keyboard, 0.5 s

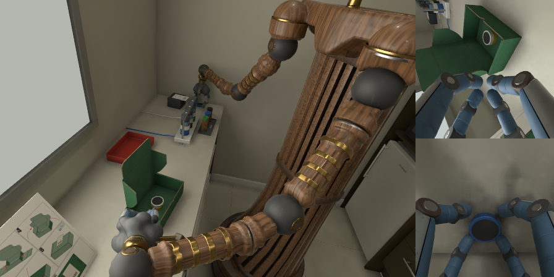R 34 826 1724, 0 100 5, -58 -4 81, 64, tips 0 -42 179, 42 0 179, 0 41 179, -41 0 179. L -136 650 465, -14 57 81, 74 60 -30, 16, tips 0 18 179, 17 0 179, 0 -17 178, -17 0 179. Base. Camera 846, 6 56 83, 99 -12 0

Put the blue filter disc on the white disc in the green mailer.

R> x28 thumb 0 6 -3 index -10 0 -5 middle 0 -11 -6 ring 11 0 -5
